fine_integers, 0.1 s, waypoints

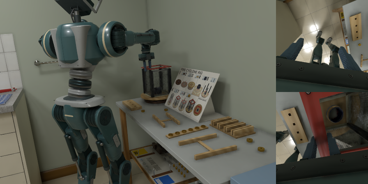R 601 -97 1010, 4 -2 -100, 77 -63 4, 27. L 359 266 1165, 0 0 -100, 30 -95 0, 91. Base. Camera -938 -932 1251, 83 51 -23, 50 -86 -8
60112,-9653,101005,28084,13322,398,2668,35912,26572,116540,-31016,-4796,-40,9065,0,0,0

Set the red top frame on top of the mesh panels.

60073,-9617,100381,28085,13190,485,0,35888,26572,116550,-31058,-4790,-25,9065,-4,-5,0
